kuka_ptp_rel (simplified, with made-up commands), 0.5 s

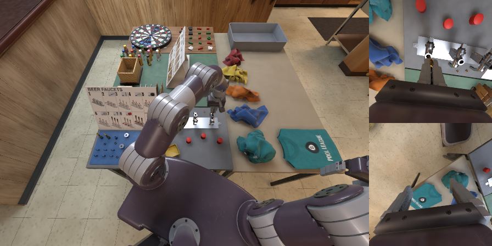R joints 43 20 4 114 0 41 -43, 323 -434 359, 0 0 -100, 0 100 0, 94. L joints -12 56 23 61 0 40 36, 550 89 165, 1 0 -100, -40 91 0, 8. Torso joints 918. Base. Head 25 60. Camera 4 26 921, 45 21 -87, 42 -91 0

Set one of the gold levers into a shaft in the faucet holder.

R: PTP_REL {A1 0.06, A2 0.04, A3 0.00, A4 -0.03, A5 0.02, A6 0.00, A7 -0.07}
L: PTP_REL {A1 -0.52, A2 3.43, A3 -0.37, A4 -2.47, A5 -0.03, A6 -0.60, A7 0.55}
L: GRIP(6.2)
